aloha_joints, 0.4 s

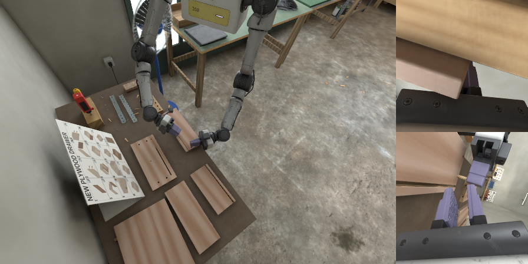R joints 40 10 -69 48 124 -48 -27, 518 48 851, -4 91 -42, -28 40 88, 19. L joints 9 5 -2 58 116 -51 -121, 536 151 841, 70 -71 0, 71 70 0, 0. Torso joints 503. Base. Camera 962 341 1700, -50 -19 -85, -43 90 5
[0.155, 0.086, -0.031, 1.010, 2.026, -0.890, -2.104, 0.00, 0.699, 0.178, -1.212, 0.845, 2.168, -0.833, -0.477, 0.20, 0.503, 0.000, 0.000, 0.000]

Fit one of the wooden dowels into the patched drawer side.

[0.172, 0.075, -0.015, 0.946, 2.038, -0.919, -2.151, 0.00, 0.698, 0.179, -1.212, 0.847, 2.167, -0.833, -0.476, 0.20, 0.503, 0.000, 0.000, 0.000]
